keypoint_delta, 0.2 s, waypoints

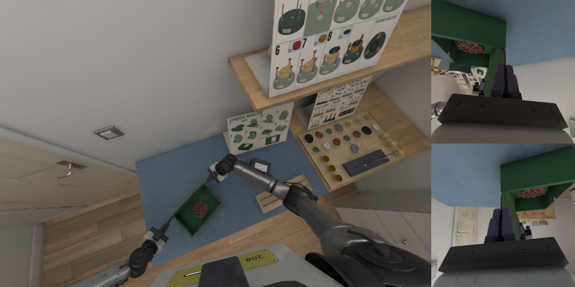R -30 823 108, -54 78 -33, 61 9 -78, 2. L -252 823 -129, 28 77 57, -84 -9 53, 2. Base. Head -12 69. Camera 974, 0 93 36, 100 0 0

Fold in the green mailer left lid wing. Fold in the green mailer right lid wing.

R515502475490499526478498529 L525502489475499507471498518 B500500500
